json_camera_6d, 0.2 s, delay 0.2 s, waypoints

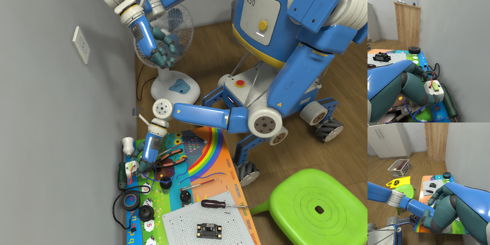R -24 -181 652, 74 29 60, -7 93 -35, 5, tips 18 32 106, 18 62 108, 6 44 74. L -171 151 805, -64 62 44, -27 -73 63, 25, tips 14 -19 125, 16 -72 126, 6 -45 63. Base. Camera 950, -11 -62 -77
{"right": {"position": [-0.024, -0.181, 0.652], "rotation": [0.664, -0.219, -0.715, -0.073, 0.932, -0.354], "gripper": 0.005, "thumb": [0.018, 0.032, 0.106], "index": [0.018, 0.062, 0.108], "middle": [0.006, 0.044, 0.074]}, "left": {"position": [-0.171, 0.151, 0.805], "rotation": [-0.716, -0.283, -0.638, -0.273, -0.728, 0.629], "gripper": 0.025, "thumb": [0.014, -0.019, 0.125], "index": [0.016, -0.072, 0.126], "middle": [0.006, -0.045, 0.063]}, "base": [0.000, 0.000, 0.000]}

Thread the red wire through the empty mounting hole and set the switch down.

{"right": {"position": [-0.024, -0.181, 0.652], "rotation": [0.664, -0.219, -0.715, -0.073, 0.933, -0.353], "gripper": 0.006, "thumb": [0.018, 0.032, 0.106], "index": [0.018, 0.062, 0.108], "middle": [0.006, 0.044, 0.074]}, "left": {"position": [-0.174, 0.162, 0.822], "rotation": [-0.675, -0.323, -0.664, -0.265, -0.733, 0.626], "gripper": 0.010, "thumb": [0.016, -0.040, 0.120], "index": [0.018, -0.051, 0.121], "middle": [0.006, -0.045, 0.062]}, "base": [-0.001, 0.000, 0.000]}
